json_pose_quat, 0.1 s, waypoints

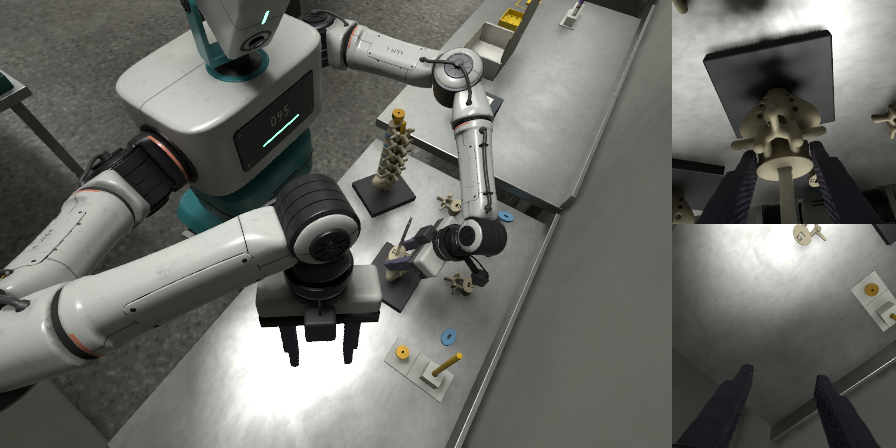R 433 -264 365, 15 -20 -97, 78 62 -1, 61. L 420 53 127, -47 2 -88, -4 -100 0, 52. Base. Camera 495 -337 873, -28 43 -86, 82 58 2
{"right": {"position": [0.433, -0.264, 0.365], "rotation": [0.111, 0.431, 0.894, -0.056], "gripper": 0.061}, "left": {"position": [0.420, 0.053, 0.127], "rotation": [0.004, -0.970, 0.019, 0.243], "gripper": 0.052}, "base": [0.000, 0.000, 0.000]}

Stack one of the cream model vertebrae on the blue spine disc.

{"right": {"rotation": [0.111, 0.433, 0.893, -0.054]}, "left": {"rotation": [0.003, -0.970, 0.018, 0.243], "gripper": 0.068}}
